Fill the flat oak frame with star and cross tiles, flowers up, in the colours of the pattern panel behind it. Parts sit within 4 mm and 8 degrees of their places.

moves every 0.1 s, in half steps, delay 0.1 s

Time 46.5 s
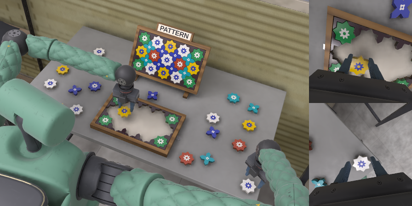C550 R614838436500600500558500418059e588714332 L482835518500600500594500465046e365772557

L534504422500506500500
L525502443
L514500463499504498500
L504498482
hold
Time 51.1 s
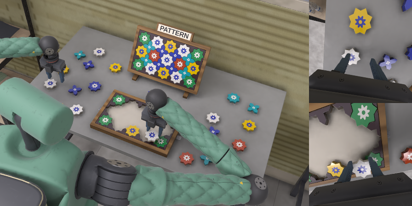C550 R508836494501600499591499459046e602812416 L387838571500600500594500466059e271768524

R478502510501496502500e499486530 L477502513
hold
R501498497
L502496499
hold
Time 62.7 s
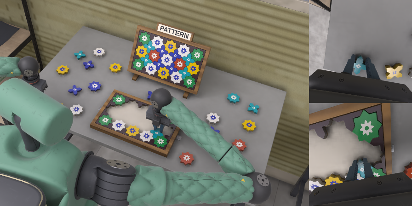C550 R517843499500600500592500460019e604809411 L373845542500600500596500472018e254771505

hold
hold
hold
R499494498 L499496498
R499486498 L499484498
R500478500 L503470498
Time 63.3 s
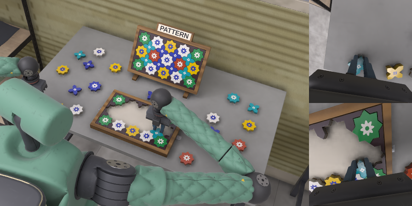C550 R517843499500600500592500460025e604809411 L372845542500600500596500472018e253771505

R501472506e497490520 L515458494
R500468516500504500506 L529452491
R499472535500510500500 L556458485500502500500
R498478554500512500500e490498556 L581468481500504500500
R497486565500514500500e489486563 L597478476500504500500
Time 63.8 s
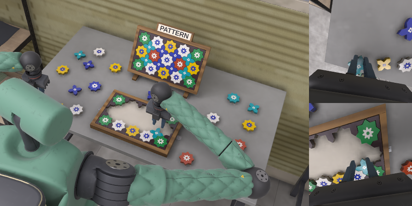C550 R516836506500600500590500456031e603807420 L382835540500600500596500471018e262768515

R498490567500516500500e483496564 L605486474500504500500
R497494565500516500500e483502560 L605492471500504500500e599498584
R497496568503516501500e485488559 L607494470500504500500e606500581
R497496568503516501500e484486557 L604496472500504500500e606504572
R495496569502518499500 L605498471502504499500e611506569
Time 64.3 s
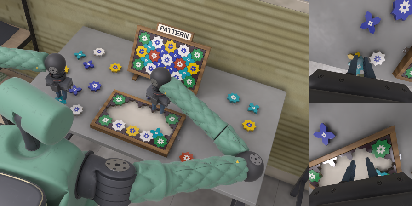C550 R516834525500600500582500443031e599803436 L411832534499600500595501467018e289767537

R497500568500518500500 L605498474501504497500e611508560
R496504571500516500500 L605498474499504498500e617510554
R496506571502516499500 L604502472500504500500e618512549
R495508569502516499500 L604506472500504500500e617510543
R496508564502516499500 L605506474501504497500
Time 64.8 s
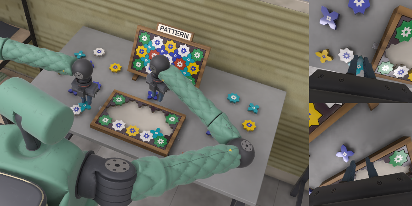C550 R515836545500600499571499430031e591806450 L440833527499600500593501464018e321768551

R497510557502514499500 L602508473501504497500
R495506541503510501500 L596508475
R496502525503506501500 L586508478500504500500
R497498511 L559506483
L537502489
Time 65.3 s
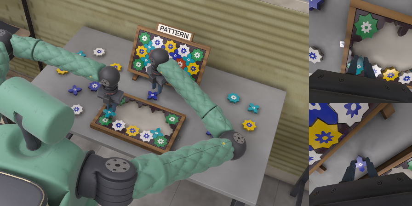C550 R515839557500600500564500423031e587807457 L466836521499600499592501460018e348772557

L515498494
L503498496
hold
hold
hold
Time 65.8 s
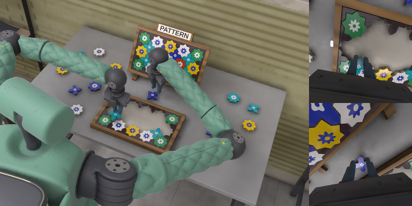C550 R515839557500600500564500423031e587807457 L470837520500600500592500460018e351772557

hold
R496496497 L496496500
L494496501
R496496500
hold
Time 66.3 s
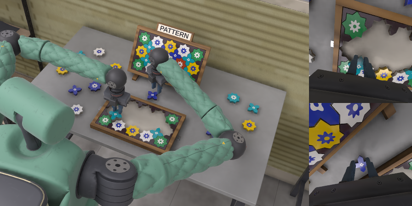C550 R514839557500600500564501423031e587807457 L470837520500600500592500460018e350772557

hold
hold
R498508497 L499508498
R498520497 L497518499502498499500
R499526498499500498500 L496522497
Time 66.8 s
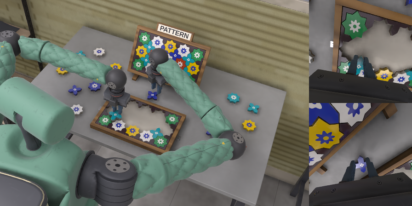C550 R514841557500600500564501423031e587808456 L470839520500600500592500461018e350773557

R499524498 L496520497
R497516499 L499514498
R497508499500500500478 L499508498499500498510
R497502499 L499502498500500500507
L497500499
